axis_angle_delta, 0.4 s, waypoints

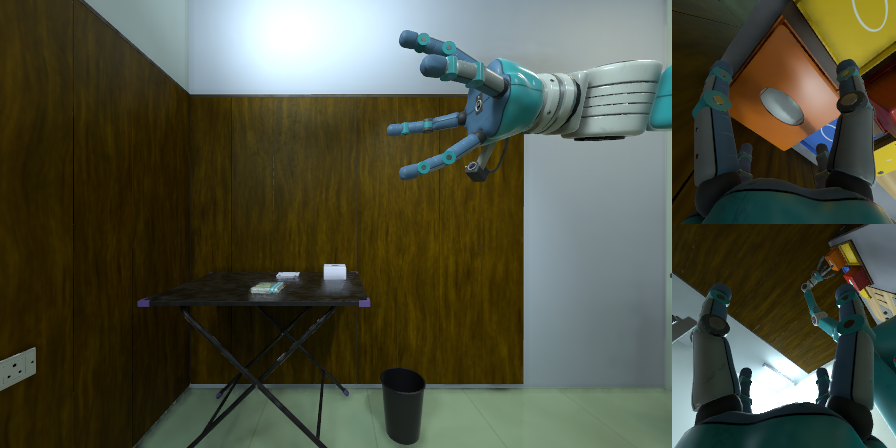R 451 -80 370, 1 100 0, -100 1 0, 126, tips 0 -73 123, 73 0 124, 0 72 124, -72 0 123. L 254 804 103, 2 0 -100, 1 -100 0, 126, tips 0 73 123, 72 0 124, 0 -71 124, -72 0 124. Base. Head 0 0. Camera 168 0 242, 100 0 0, 0 -100 0

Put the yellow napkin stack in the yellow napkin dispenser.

right position: 0.1 0.0 -0.1; rotation: -0.95 -0.23 0.21 0.4; thumb: 0.0 0.0 0.0; index: 0.0 0.0 0.0; middle: 0.0 0.0 0.0; ring: 0.1 0.0 0.1
left position: 0.1 0.0 2.1; rotation: 0.77 0.07 -0.63 0.7; thumb: 0.0 0.0 0.0; index: 0.0 0.0 0.0; middle: 0.0 -0.1 0.0; ring: -0.1 0.0 0.0
base: 0.0 0.0 0.0
